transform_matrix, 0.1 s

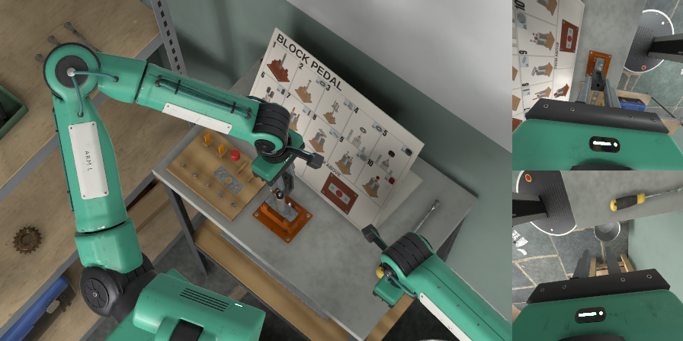R 426 -144 204, -1 1 -100, 100 0 -1, 29. L 464 176 221, 0 -13 -99, -100 -3 0, 24. Base. Camera -24 -319 1857, 26 31 -91, 65 -75 -7
right matrix: -0.002 1.000 -0.012 0.426 1.000 0.002 0.008 -0.144 0.008 -0.012 -1.000 0.204; gripper: 0.029
left matrix: 0.033 -0.999 0.001 0.464 -0.991 -0.033 -0.131 0.176 0.131 0.003 -0.991 0.221; gripper: 0.024
base: 0.000 0.000 0.000

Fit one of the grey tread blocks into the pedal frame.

right matrix: -0.002 1.000 -0.012 0.426 1.000 0.002 0.008 -0.145 0.008 -0.012 -1.000 0.203
left matrix: 0.033 -0.999 0.000 0.458 -0.990 -0.033 -0.138 0.155 0.137 0.004 -0.990 0.214; gripper: 0.001
